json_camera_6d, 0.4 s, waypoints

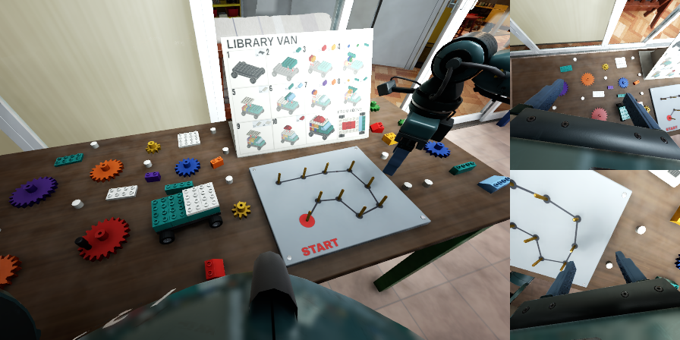R 315 -25 461, 0 70 72, 63 -56 54, 74. L -380 -162 239, 3 17 98, 100 5 -4, 110. Base. Head 4 46. Camera 399, 0 -70 -72
{"right": {"position": [0.315, -0.025, 0.461], "rotation": [-0.775, -0.454, 0.439, 0.631, -0.555, 0.541], "gripper": 0.074}, "left": {"position": [-0.380, -0.162, 0.239], "rotation": [0.054, -0.984, 0.170, 0.998, 0.049, -0.035], "gripper": 0.110}, "base": [0.000, 0.000, 0.000], "head": [0.061, 0.800]}

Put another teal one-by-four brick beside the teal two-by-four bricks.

{"right": {"position": [0.459, -0.046, 0.481], "rotation": [-0.512, -0.618, 0.597, 0.859, -0.370, 0.353], "gripper": 0.074}, "left": {"position": [-0.380, -0.162, 0.239], "rotation": [0.054, -0.984, 0.170, 0.998, 0.049, -0.035], "gripper": 0.110}, "base": [0.000, 0.000, 0.000], "head": [0.059, 0.800]}
